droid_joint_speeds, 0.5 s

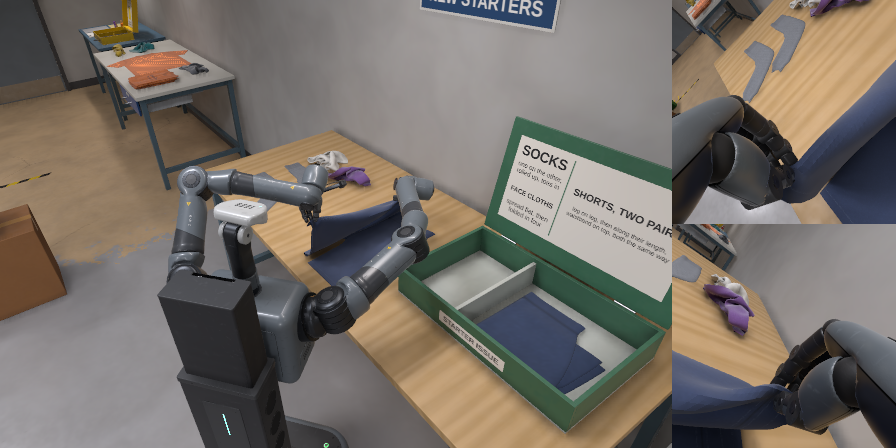R joints 93 58 -91 58 123 -26 -17, 833 -262 121, 39 18 -90, 82 38 43, 0, tips 15 44 121, 25 59 125, 6 60 125, -13 53 121. L joints 128 45 -88 108 103 -99 124, 494 -23 207, -4 -4 -100, -77 -64 6, 0, tips 17 -46 120, 25 -59 124, 6 -58 124, -13 -52 121. Torso joints 448. Base. Camera -734 -531 1076, 78 28 -56, 29 -95 -6

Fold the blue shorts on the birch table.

[-0.11, 0.12, 0.15, 0.00, 0.18, -0.23, -0.34, 1.00, 0.000, 0.000, 0.000, 0.000, 0.000, 0.000, 0.000, 0.000, 0.000, 0.000, 0.000, 0.000, 0.07, -0.29, 0.02, 0.05, 0.05, -0.01, 0.33, 1.00, 0.000, 0.000, 0.000, 0.000, 0.000, 0.000, 0.000, 0.000, 0.000, 0.000, 0.000, 0.000, -0.001, 0.000, 0.000, 0.000]
